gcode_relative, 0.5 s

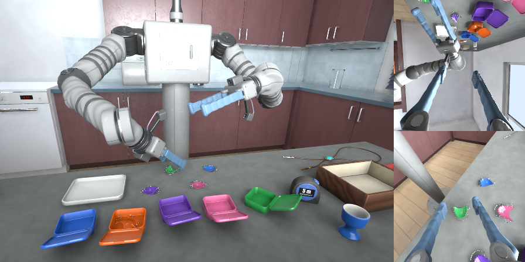R 501 -102 44, -48 58 -66, 77 64 0, 68. L 587 -35 240, 20 -93 -30, 97 16 17, 70. Camera 1125 -194 366, -91 26 -33, 26 96 3

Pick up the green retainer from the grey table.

T1 G91 G1 X-2.4 Y1.9 Z-11.7 A0.0 B0.1 C0.0 S50.4
